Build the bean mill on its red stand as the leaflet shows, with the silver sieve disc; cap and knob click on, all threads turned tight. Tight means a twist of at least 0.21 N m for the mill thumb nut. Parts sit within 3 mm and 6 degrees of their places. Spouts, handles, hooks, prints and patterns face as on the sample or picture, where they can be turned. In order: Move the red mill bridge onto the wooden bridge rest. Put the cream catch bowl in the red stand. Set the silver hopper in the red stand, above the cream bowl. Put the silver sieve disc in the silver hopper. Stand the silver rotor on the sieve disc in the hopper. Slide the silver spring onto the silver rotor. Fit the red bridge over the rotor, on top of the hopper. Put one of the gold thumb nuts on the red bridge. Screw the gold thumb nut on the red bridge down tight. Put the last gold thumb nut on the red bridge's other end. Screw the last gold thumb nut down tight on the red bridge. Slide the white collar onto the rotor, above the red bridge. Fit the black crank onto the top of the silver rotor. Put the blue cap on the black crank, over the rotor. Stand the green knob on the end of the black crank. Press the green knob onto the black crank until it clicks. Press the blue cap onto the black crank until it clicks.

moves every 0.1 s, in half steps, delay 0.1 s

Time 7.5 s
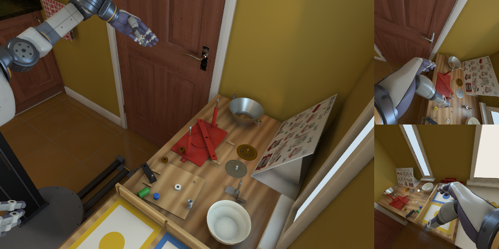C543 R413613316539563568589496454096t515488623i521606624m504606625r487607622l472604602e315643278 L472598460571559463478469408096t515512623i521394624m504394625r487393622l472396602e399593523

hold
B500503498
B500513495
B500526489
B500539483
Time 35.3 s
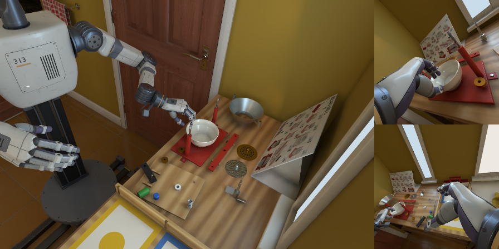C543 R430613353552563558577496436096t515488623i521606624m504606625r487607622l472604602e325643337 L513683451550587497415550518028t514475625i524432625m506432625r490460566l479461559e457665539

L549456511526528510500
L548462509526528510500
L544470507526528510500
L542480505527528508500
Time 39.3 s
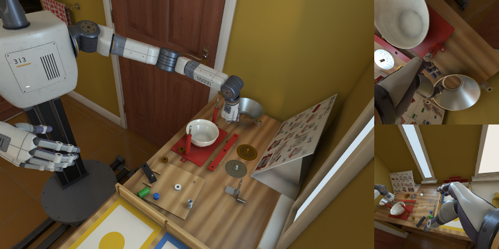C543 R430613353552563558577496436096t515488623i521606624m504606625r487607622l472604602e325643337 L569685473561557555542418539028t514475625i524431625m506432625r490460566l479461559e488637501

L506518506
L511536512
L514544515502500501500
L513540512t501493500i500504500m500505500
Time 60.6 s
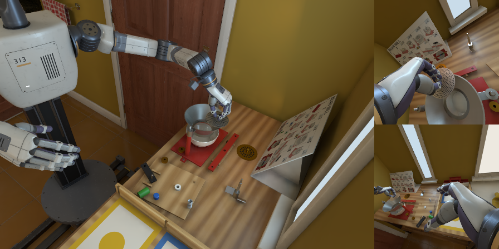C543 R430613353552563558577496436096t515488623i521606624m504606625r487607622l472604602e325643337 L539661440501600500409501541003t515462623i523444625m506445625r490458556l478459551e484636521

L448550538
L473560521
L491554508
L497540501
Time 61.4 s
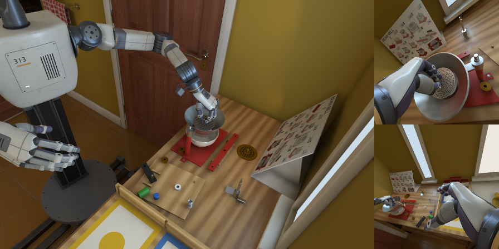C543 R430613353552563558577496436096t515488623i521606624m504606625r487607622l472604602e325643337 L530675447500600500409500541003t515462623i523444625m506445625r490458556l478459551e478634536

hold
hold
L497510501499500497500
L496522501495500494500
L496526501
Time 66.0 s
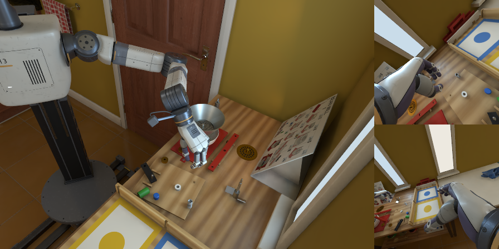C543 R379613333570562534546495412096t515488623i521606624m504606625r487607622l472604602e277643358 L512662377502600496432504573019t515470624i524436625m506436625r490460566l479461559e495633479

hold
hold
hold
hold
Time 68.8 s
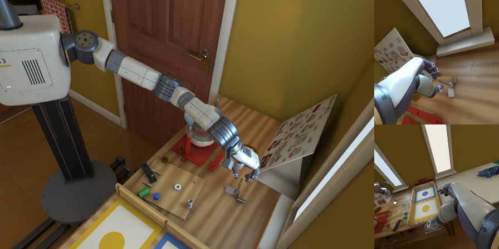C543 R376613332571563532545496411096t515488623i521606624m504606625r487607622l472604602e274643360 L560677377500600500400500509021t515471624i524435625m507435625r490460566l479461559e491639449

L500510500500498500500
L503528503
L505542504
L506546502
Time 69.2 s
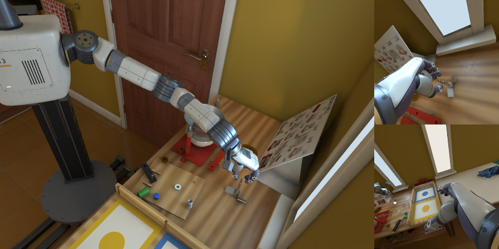C543 R376613332571563532545496411096t515488623i521606624m504606625r487607622l472604602e274643360 L560680377500600500400500508021t515471624i524435625m507435625r490460566l479461559e490640449

L502540501t500499500m500501500
L500532500t501495499i499503499m500503499r500500499l500500499
L500520500t500499500i499500500m500501500r501500500l501500500
L500510500t501496500i500502500m500502500r500500499l501500500
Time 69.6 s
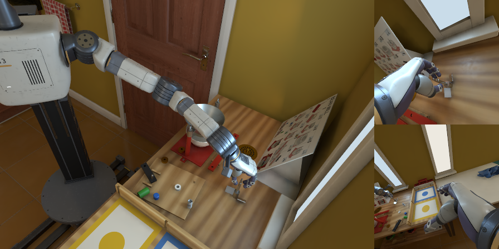C543 R376613332571563532545496411096t515488623i521606624m504606625r487607622l472604602e274643360 L561688377500600500400500508017t515468624i524437625m507437625r490460566l478461559e489642449

Lt501493498i500503499m500503499r500500497l501499498
Lt500499500i500503500m500502500r500500501l500500501
Lt499499501i500503501m500504501l500500501
Lr500500502
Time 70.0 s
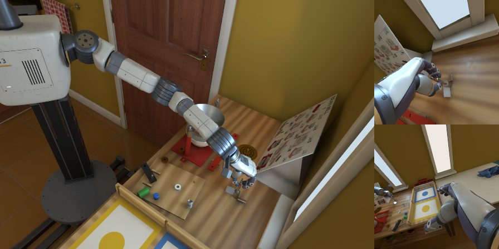C543 R376613332571563532545496411096t515488623i521606624m504606625r487607622l472604602e274643360 L561688377500600500400500508011t516465623i523439625m507439625r490460565l479461559e489643448

Lt500498501i500504500m500504500
Lt500496500i500506500m500506500
Lt500495500i500506500
Lt500495500i500506500m500505500
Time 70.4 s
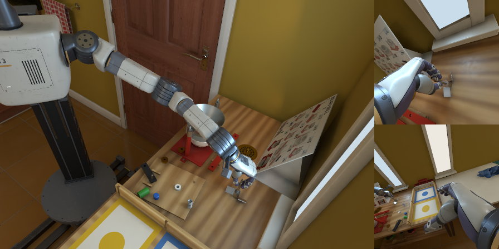C543 R376613332571563532545496411096t515488623i521606624m504606625r487607622l472604602e274643360 L561688377500600500400500508004t515464625i524444626m507445626r490460566l479461559e489643448

Lt500497499i500502499m500501499
Lt501493497i499503498m499503498r500500498l500500499
Lt501489496i498504498m499505497r500500497l500500497
Lt501489496i498505498r500500497l501500497
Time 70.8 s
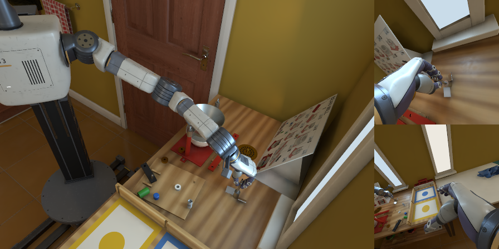C543 R377613332571563532545496411096t515488623i521606624m504606625r487607622l472604602e274643360 L561688377500600500400500508001t515462624i524445626m506446625r490460565l479461559e489643449

Li499507498r500500497
Lt501490496r500500497l501499498
Lt501490497r500500497l500500498
Lr500500497l500500498
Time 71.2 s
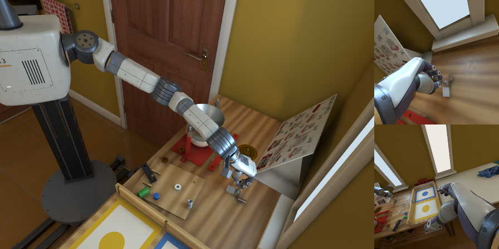C543 R376613332571563532545496411096t515488623i521606624m504606625r487607622l472604602e274643360 L561688377500600500400500508000t515461624i525445626m506448624r490460561l479460555e489643449

Li498507497r500500497l500500498
L500498500
L500490500r500499498l500499498
L498478499e507486504
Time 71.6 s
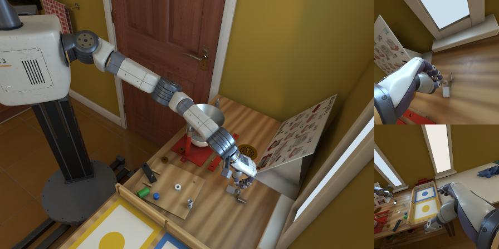C543 R377613332571563532545496411096t515488623i521606624m504606625r487607622l472604602e274643360 L561688377500600500400500508000t515461624i525445626m506448624r491460558l479460553e489643449

L490456499
L477440499i497508497m500502499r499499499l500499499
L449430495
L429432493
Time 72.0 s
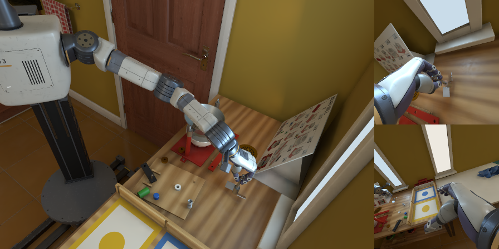C543 R377613332571563532545496411096t515488623i521606624m504606625r487607622l472604602e274643360 L558679377500600500400500508000t515460624i524445626m506448624r490459557l478459552e491640450

L415434490r500498499
L413434492
L413434490
L413434490
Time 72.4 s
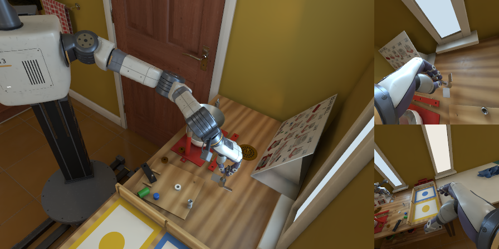C543 R377613332571563532545496411096t515488623i521606624m504606625r487607622l472604602e275643360 L541666375501600500400501508000t515460624i524445626m506448624r490457556l478459551e492639455

L413434490
L413434490e500486481
L413434490e499484475
L415438490e497484468
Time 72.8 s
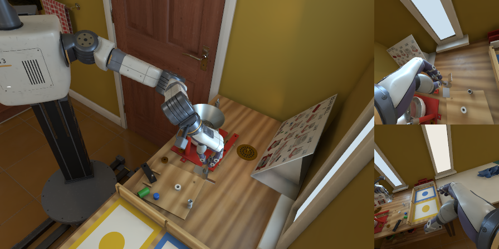C543 R377613332571563532545496411096t515488623i521606624m504606625r487607622l472604602e274643360 L522651373501600500400501508000t515460624i524445626m506449624r490457556l478459551e492636452

L428446490e500474473
L446458492e508452488
L468474496m500501500e510454501
L483486501e506470500
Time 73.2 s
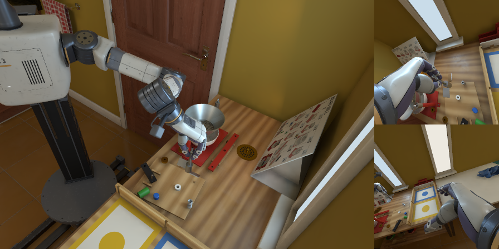C543 R376613332571563532545496411096t515488623i521606624m504606625r487607622l472604602e274643360 L510643372501600500400501508000t515460624i524445626m506448624r490457556l478459551e493631449

Le502490501
hold
hold
hold
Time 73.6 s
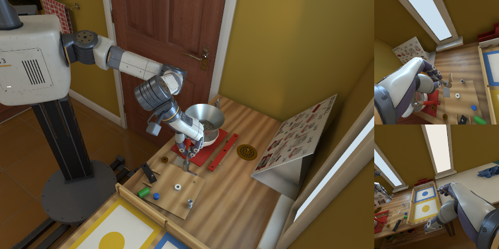C543 R377613332571563532545496411096t515488623i521606624m504606625r487607622l472604602e274643360 L509641372500600500400500508000t515460624i524445626m506448625r490457556l478459551e493628449

B500500501
B499502507
B497504518
B494507532
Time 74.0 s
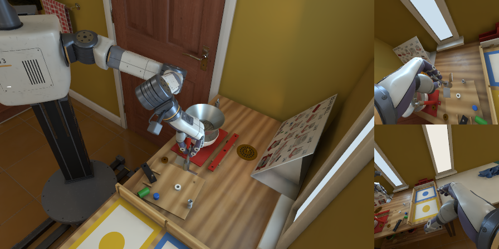C543 R378614333571562533546496411096t515488623i521606624m504606625r487607622l472604602e275643359 L510641374500600500400500507000t515460624i524445626m506448625r490457556l478459551e494628450

B493511545
B491514557
B490517566
Li498510496 B490519572
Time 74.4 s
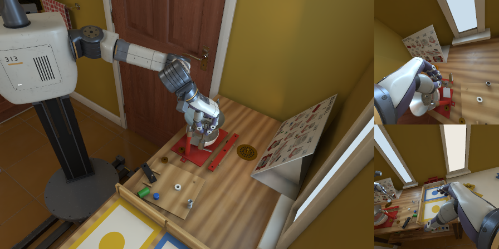C543 R404614344564563545560496420096t515488623i521606624m504606625r487607622l472604602e299643353 L528642407500600500400500490000t515460624i524445626m506448625r490457556l478459551e499628480

B490520577
B491521580
B493522579
B494521574
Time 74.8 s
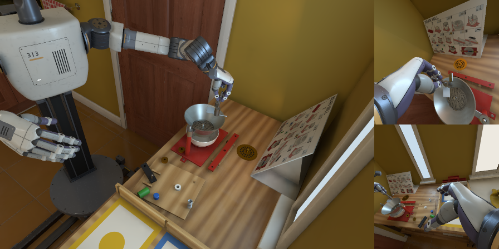C543 R437613366553563558576496435096t515488623i521606624m504606625r487607622l472604602e333643351 L544641454500600500405500468000t514460624i524445625m506448625r490457556l478459551e499628519

B495520570
B497518562
B498514550
B499511539
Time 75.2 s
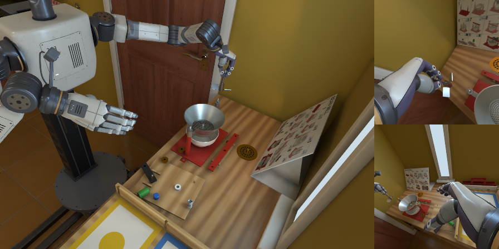C543 R460613386542563565586496449096t515488623i521606624m504606625r487607622l472604602e356643353 L550642491500600500412500453000t514460624i524445625m506448625r490457556l478459551e496628544

B500507526
B500504513
hold
hold
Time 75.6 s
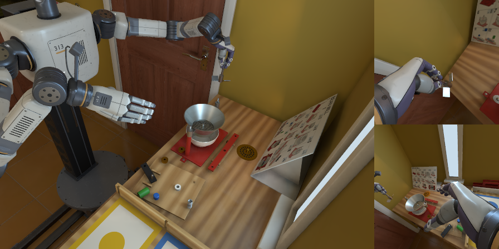C543 R468613394538563568589496454096t515488623i521606624m504606625r487607622l472604602e369643356 L551642505500600500415500447000t514460624i524445625m506448625r490457556l478459551e492628558

hold
hold
hold
hold
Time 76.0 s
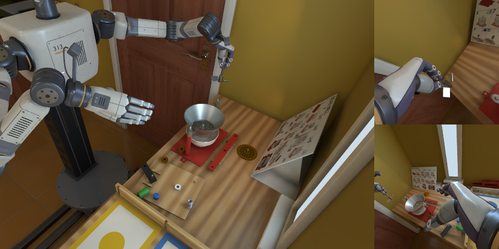C543 R467613394538563568589496454096t515488623i521606624m504606625r487607622l472604602e369643356 L551641504500600500415500448000t514460624i524445625m506448625r490457556l478459551e493628557

hold
hold
L492496479500516500500
L486492456500530500500
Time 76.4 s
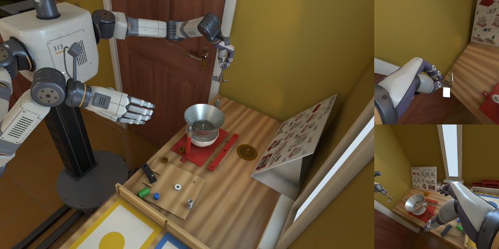C543 R467613394538563568589496454096t515488623i521606624m504606625r487607622l472604602e369643356 L551641504500600500415500448000t514460624i524445625m506448625r490457556l478459551e493628557

L482490442500540500500
L482490442500540500500
L482490442500540500500
L482490444500540500500
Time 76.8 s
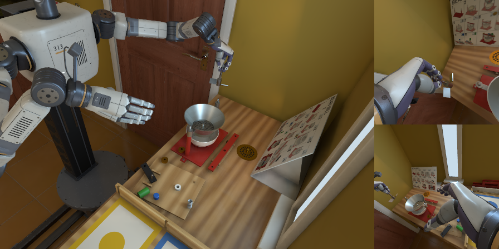C543 R467613394538563568589496454096t515488623i521606624m504606625r487607622l472604602e369643356 L547640493500600500404500473000t514460624i524445625m506448625r490457556l478459551e493628555

L483490447500542500500
L484492449498540499500
L485494453498540499500t503490496
L485496460500540500500
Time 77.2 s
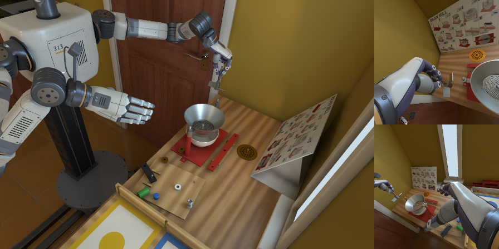C543 R467613394538563568589496454096t515488623i521606624m504606625r487607622l472604602e369643356 L543638481500600500400500504000t515460624i524445625m506448625r490457556l478459551e494628552

L487496467500540500500
L489496469500540500500e498498506
L491496474500540500500e498498508
L491498476500540500500e498500508
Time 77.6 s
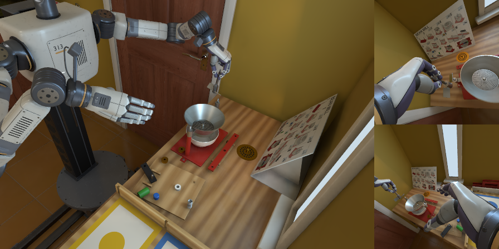C543 R467613394538563568589496454096t515488623i521606624m504606625r487607622l472604602e369643356 L541637475500600501404500529000t515460623i524445625m506448625r490457556l478459551e494629552

L491500481499540502500e498502508
L491498481497540501500
L493498481498540499500
L491500482500540500500
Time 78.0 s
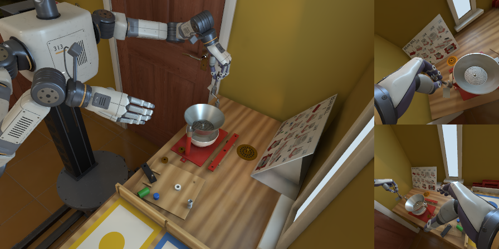C543 R467613394538563568589496454096t515488623i521606624m504606625r487607622l472604602e369643356 L539637471500600500416500555000t515460623i524445625m506448625r490457556l478459551e494628553

L491502482500540500500
L491502481500540500500
L492504479500542500500
L490504478498540499500
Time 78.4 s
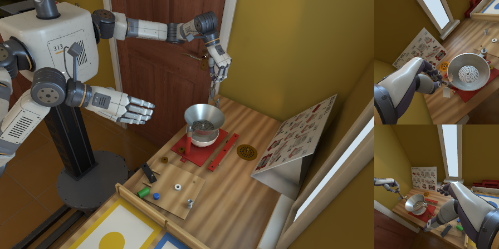C543 R467613394538563568589496454096t515488623i521606624m504606625r487607622l472604602e369643356 L538638467500600500435500576000t515460623i524445625m506448625r490457556l478459551e494629552

L491506476498540499500
L489508476500540500500
L489508474500540500500t502491497
L488510471500540500500
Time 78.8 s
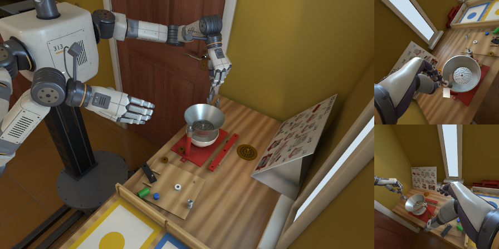C543 R467613394538563568589496454096t515488623i521606624m504606625r487607622l472604602e369643356 L536639463500600500459500591000t515460623i524445625m506448625r490457556l478459551e495630549

L488514471500540500500
L487516469500540500500
L487516467500540500500
L486518464500542500500
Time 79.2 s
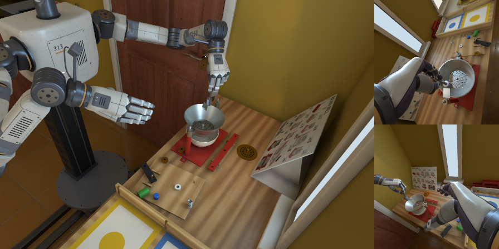C543 R467613394538563568589496454096t515488623i521606624m504606625r487607622l472604602e369643356 L533642456500600500486500599000t515460624i524445625m506448625r490457556l478459551e496632543

L486520464500540500500
L487526467500540500500
L488538471500534500500
L489552476500530500500
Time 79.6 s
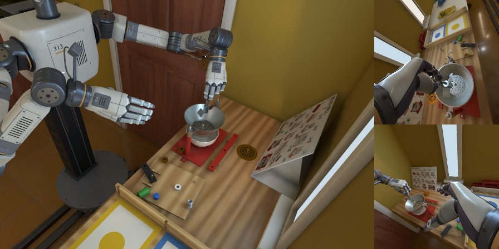C543 R467613394538563568589496454096t515488623i521606624m504606625r487607622l472604602e369643356 L530647449500600500514500599000t515460624i524445625m506448625r490457556l478459551e497633535

L494554486500518500500
L499548496
L500532500
L500518500
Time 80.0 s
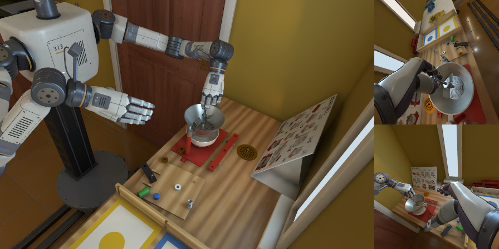C543 R467613394538563568589496454096t515488623i521606624m504606625r487607622l472604602e369643356 L529657447500600500525500597000t515460624i524445625m506448625r490457556l478459551e496637531

L500504500
hold
hold
hold
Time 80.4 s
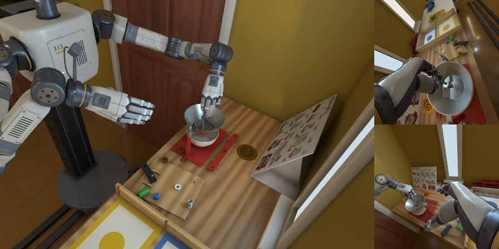C543 R467613394538563568589496454096t515488623i521606624m504606625r487607622l472604602e369643356 L529658447500600500525500597000t515460624i524445625m506448625r490457556l478459551e496639532

L501502503496496501500
L503506505491490501500
L502508507489488501500e493512529
L502506507489490501500e494510527
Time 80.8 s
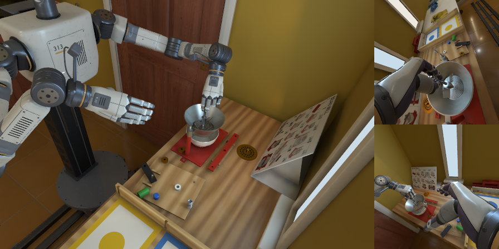C543 R467613394538563568589496454096t515488623i521606624m504606625r487607622l472604602e369643356 L530659447500600496521504598000t515460624i524445625m506448625r490457556l478459551e495640534

L501508504493494502500
L502510501
L501510498
L500508500
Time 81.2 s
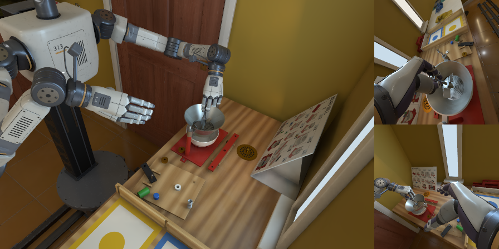C543 R467613394538563568589496454096t515488623i521606624m504606625r487607622l472604602e369643356 L530661448499600492517508598000t515460624i524445625m506448625r490457556l478459551e494642537

L500504500
hold
L500500500
hold
hold
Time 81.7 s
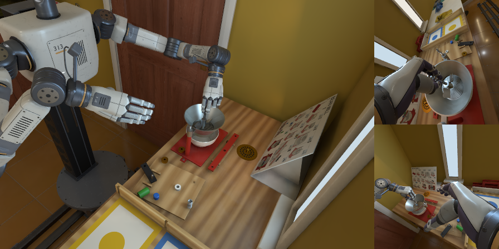C543 R467613394538563568589496454096t515488623i521606624m504606625r487607622l472604602e369643356 L530662448499600492517508598000t515460624i524445625m506448625r490457556l478459551e494642537

L500504500
L500510500
L500514500
L500514500499500497500
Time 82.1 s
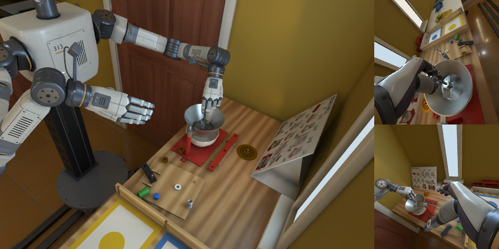C543 R467613394538563568589496454096t515488623i521606624m504606625r487607622l472604602e369643356 L530663448499600492517508598000t515460624i524445625m506448625r490457556l478459551e494643538

L500514500
L499514502
hold
hold
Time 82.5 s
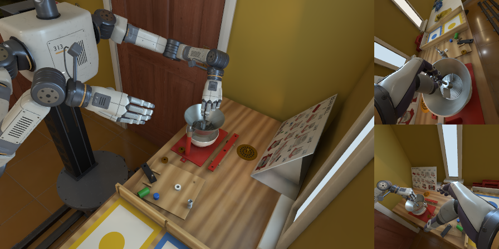C543 R467613394538563568589496454096t515488623i521606624m504606625r487607622l472604602e369643356 L530666448500600491517508598000t515460624i524446625m506448625r490457556l478459551e493644538

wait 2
Lt502494498i498507497
Lt501498499i499502499m500501499
Lt500501500i500499500m500499500
Lt500503500i500497500m500496500
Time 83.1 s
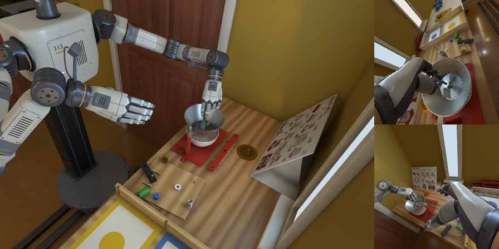C543 R467613394538563568589496454096t515488623i521606624m504606625r487607622l472604602e369643356 L530666448500600491517508598000t515461624i524445626m506448624r490457556l478459551e493644538

Lt500505500i500495500m500494501
Lt500507500i500493499m500489500r500502503l500501501
Li499493500m500489501r500502506l501502505
Lt500503501i500497500m501495500r500501504l500501504
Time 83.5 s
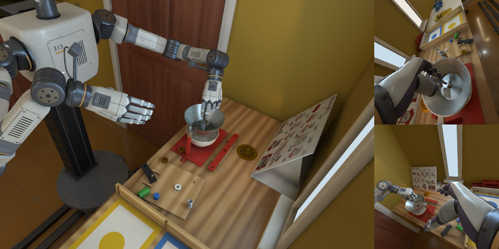C543 R467613394538563568589496454096t515488623i521606624m504606625r487607622l472604602e369643356 L530666448500600491517508598013t515467624i524438625m506440625r490458558l478459552e493644538

L500490500r500500502l500501503
L500474500i500502500r500500502l500500502
L502454501m500501500
L503438505r500500502l501500502
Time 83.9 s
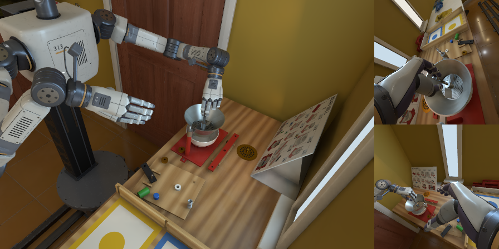C543 R467613394538563568589496454096t515488623i521606624m504606625r487607622l472604602e369643356 L530663448500600491517508598017t515469625i524437625m507437625r490459562l478461556e493643538

L514434523r500500502
L528442553r500500502l500500502
L540452573r500500502l500500502
L545454583
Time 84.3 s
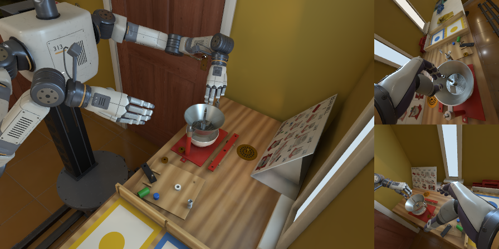C543 R467613394538563568589496454096t515488623i521606624m504606625r487607622l472604602e369643356 L534651455500600491517508598017t515469625i524438625m507437625r490459564l478461558e495638539

L546456581r500501501
L545456579r500501501e502464528
L539460571
L531468556
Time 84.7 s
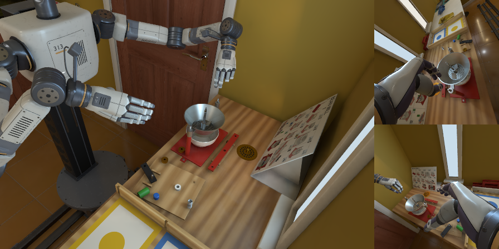C543 R467613394538563568589496454096t515488623i521606624m504606625r487607622l472604602e369643356 L543642471500600491517509598017t515469625i524438625m507437625r490460566l478461560e496632545

L522478538
L514488521
L507494511
hold
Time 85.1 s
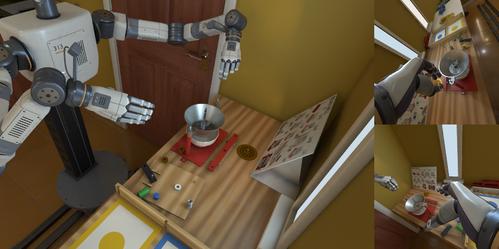C543 R467613394538563568589496454096t515488623i521606624m504606625r487607622l472604602e369643356 L547638478500600491517509598017t515469625i524438625m507437625r490460566l478461560e496628547

hold
hold
R500504500 L501504498
R500518500e500518500 L501518498e500516500
R500536500e500536500 L500536500e499536502
